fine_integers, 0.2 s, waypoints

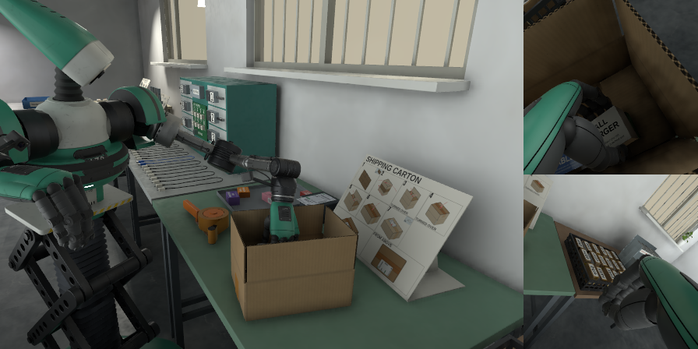R 490 -271 325, 38 18 -91, 82 39 42, 0, tips 13 43 123, 22 50 125, 3 50 125, -13 51 122, -27 53 109. L 547 168 96, -35 4 -94, -68 68 28, 46, tips 15 -17 124, 21 -78 125, 4 -78 125, -13 -77 122, -27 -75 109. Base. Camera 957 -528 574, -50 81 -31, 85 53 1
48965,-27128,32508,15289,24168,5369,0,1281,4283,12301,2242,4969,12526,321,5038,12550,-1270,5064,12181,-2746,5319,10927,54737,16837,9634,11270,-25860,-2517,4582,1491,-1728,12418,2073,-7818,12500,354,-7801,12467,-1257,-7692,12183,-2698,-7487,10932,0,0,0

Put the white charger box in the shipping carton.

48989,-27141,32523,15312,24187,5425,0,1374,4502,12273,2252,4854,12547,349,4864,12460,-1208,5068,12111,-2739,5316,10928,54801,16843,7002,11308,-25885,-2487,3186,1508,-3335,12123,2143,-6835,12431,372,-7333,12343,-1247,-7450,12151,-2702,-7470,10932,20,6,8
